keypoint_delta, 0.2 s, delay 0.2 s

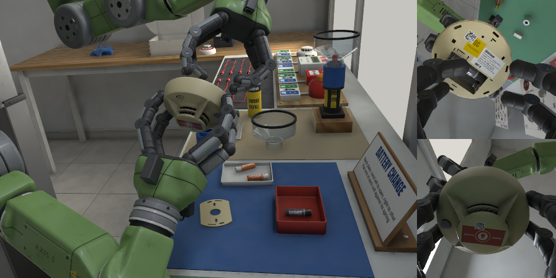R -37 183 494, 33 -57 75, -91 2 41, 84, tips 20 -53 146, 18 47 147, -18 47 147, -18 -54 146. L 0 157 519, -38 71 -60, 88 48 1, 36, tips 18 28 131, 18 -24 131, -18 -50 147, -18 23 131. Base. Camera 465, -4 43 90, 100 9 0

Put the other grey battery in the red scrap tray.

R500500500487500506514499493t499538495i501452487m501451487r501558486 L487505506493492494521487473t500495500i500504500m500500500r500497500
